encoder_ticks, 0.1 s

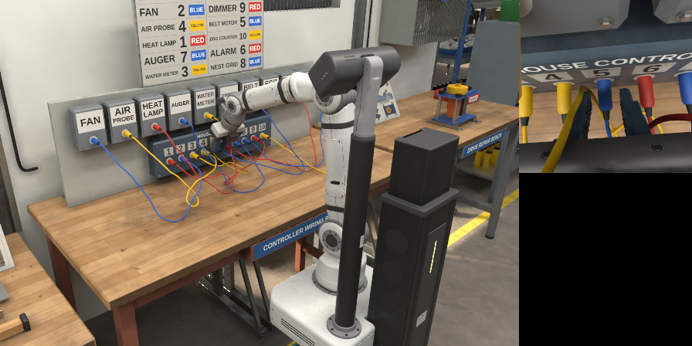R joints -5 4 107 -6 36 9, 608 31 98, 56 -1 -83, -1 -100 0, 30. Torso joints 213. Base. Camera -616 932 661, 68 -61 -40, -67 -75 1
1996,2092,3264,1984,2452,2149,30,213,0,0,2048

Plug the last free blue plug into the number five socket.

1993,2038,3269,1989,2509,2145,30,213,0,0,2048
